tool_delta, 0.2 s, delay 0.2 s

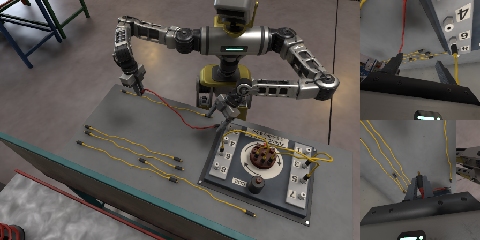R -226 773 740, 14 99 -9, 52 0 85, 15. L 107 850 610, -53 82 -21, 37 1 -93, 84. Base. Camera 1033, -4 80 59, 100 5 0

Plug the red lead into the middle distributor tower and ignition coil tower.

R418467434498456494485 L500500500 B500500500
